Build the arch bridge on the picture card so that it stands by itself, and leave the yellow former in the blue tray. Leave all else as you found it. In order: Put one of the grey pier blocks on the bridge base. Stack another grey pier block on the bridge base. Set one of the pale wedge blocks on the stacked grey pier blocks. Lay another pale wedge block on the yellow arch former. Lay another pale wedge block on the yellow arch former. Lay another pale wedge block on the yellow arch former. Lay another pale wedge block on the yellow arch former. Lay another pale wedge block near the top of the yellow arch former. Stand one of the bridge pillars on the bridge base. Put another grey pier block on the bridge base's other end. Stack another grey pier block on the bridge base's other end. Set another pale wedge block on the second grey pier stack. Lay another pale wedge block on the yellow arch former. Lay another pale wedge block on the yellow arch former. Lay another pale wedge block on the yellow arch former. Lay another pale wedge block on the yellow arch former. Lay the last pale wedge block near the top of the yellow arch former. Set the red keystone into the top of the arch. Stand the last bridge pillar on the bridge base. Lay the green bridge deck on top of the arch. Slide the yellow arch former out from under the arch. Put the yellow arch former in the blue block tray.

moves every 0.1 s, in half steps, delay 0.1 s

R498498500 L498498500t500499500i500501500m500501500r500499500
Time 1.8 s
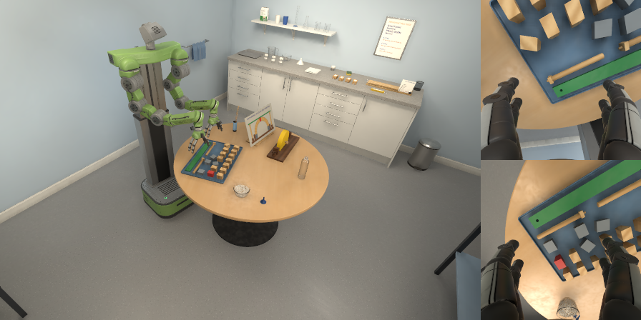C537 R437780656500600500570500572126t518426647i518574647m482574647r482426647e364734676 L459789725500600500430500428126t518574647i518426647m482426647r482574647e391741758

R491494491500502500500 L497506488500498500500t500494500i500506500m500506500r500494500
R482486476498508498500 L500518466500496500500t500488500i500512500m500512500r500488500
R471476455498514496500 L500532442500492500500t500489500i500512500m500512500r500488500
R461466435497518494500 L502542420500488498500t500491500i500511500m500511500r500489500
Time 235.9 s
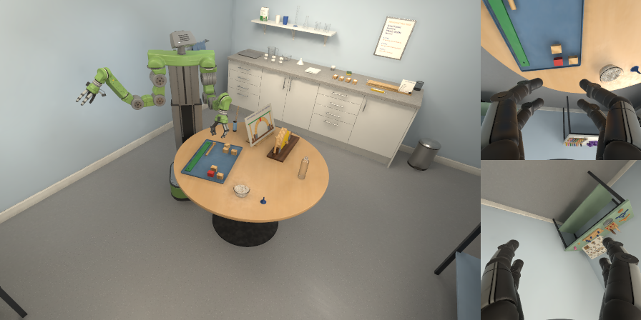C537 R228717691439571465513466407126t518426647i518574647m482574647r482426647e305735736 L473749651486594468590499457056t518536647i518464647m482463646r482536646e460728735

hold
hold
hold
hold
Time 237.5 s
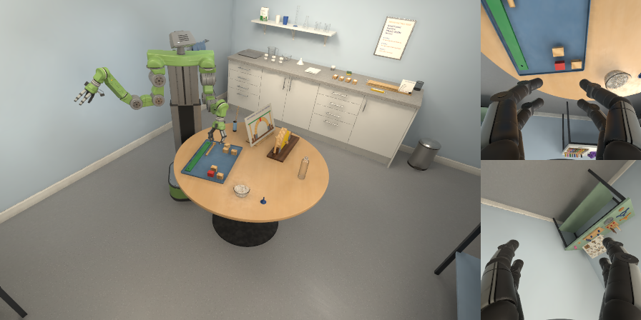C537 R227716691439571465513466407126t518426647i518574647m482574647r482426647e303735735 L470762648488596475591500459056t518536647i518464647m482463646r482536646e457733731

L489602489515492494500
L489604489515494494500
L491602489515494494500
L489602489515492494500
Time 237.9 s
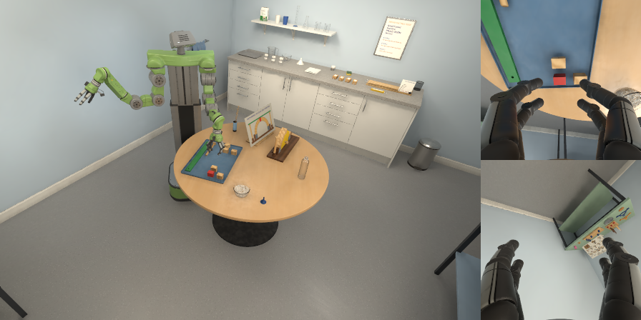C537 R227716691439571465513466407126t518426647i518574647m482574647r482426647e303735735 L468784645494599486593501464056t518536647i518464647m482463646r482536646e455739727

L491596489513492493500
L491586491511494493500
L493566493509496495500
L494546495504496496500
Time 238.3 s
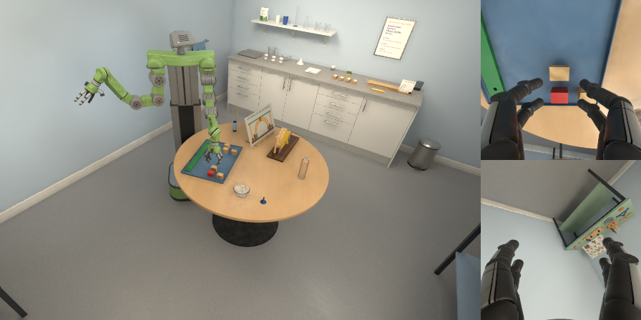C537 R227716691439571465513466407126t518426647i518574647m482574647r482426647e303735735 L466805643498600497595501469056t518536647i518464647m482463646r482536646e453742721

L498522500
hold
L502498502
L502498502500500500500
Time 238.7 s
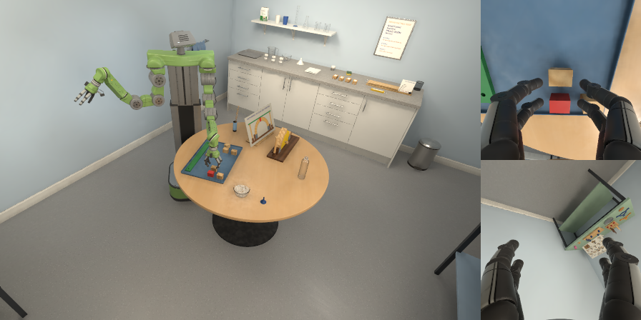C537 R227716691439571465513466407126t518426647i518574647m482574647r482426647e303735735 L465811642500600500596500470056t518536647i518464647m482463646r482536646e453743719

hold
hold
hold
hold
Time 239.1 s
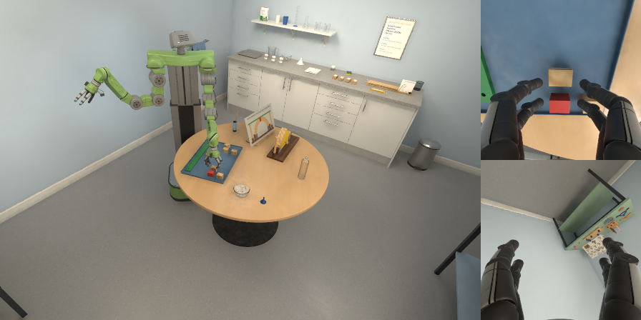C537 R227716691439571465513466407126t518426647i518574647m482574647r482426647e303735735 L465811642500600500596500470056t518536647i518464647m482463646r482536646e453743718

L502498502
L504498500
hold
hold
hold
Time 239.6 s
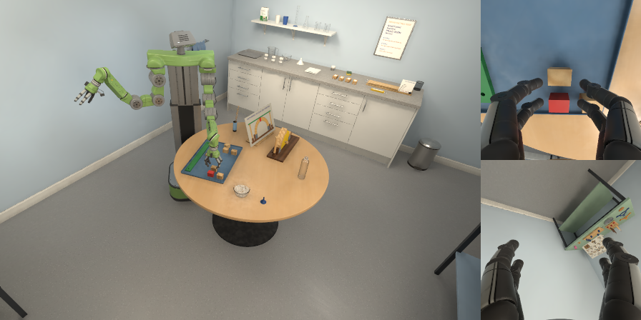C537 R227716691439571465513466407126t518426647i518574647m482574647r482426647e303735735 L465811642500600500596500470056t518536647i518464647m482463646r482536646e453743718

L498514504
L496530504
L498538504500502502500
L500534502
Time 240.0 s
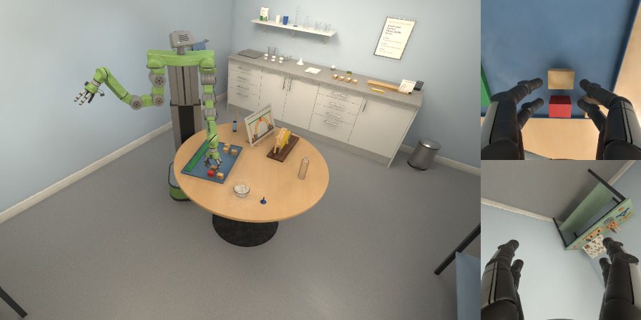C537 R227716691439571465513466407126t518426647i518574647m482574647r482426647e303735735 L464815642500600500595500470056t518536647i518464647m482463646r482536646e453744718

L502532502
L502528502t500497500i500503500m500503500r500497500
L500518504t500494500i500505500m500508500r500492500
L500506502i500505500m500506500r500495500
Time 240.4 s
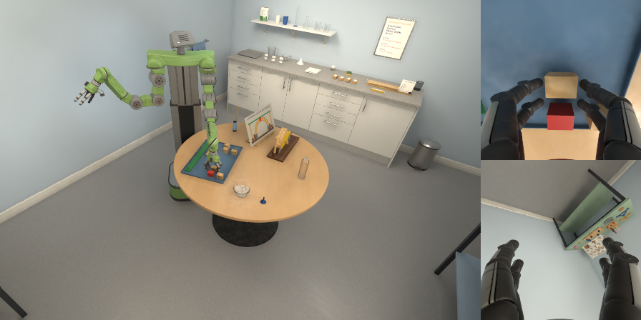C537 R227716691439571465513466407126t518426647i518574647m482574647r482426647e303735735 L464822642499600500595501470054t518535647i518465647m482464646r482535646e453745717

Lt500494500i500505500m500505500r500495500
L502500502t500495500i500505500m500505500r500495500
Lt500496499i500505499m500504499
Lt500487496i500519495m500519495r500482495
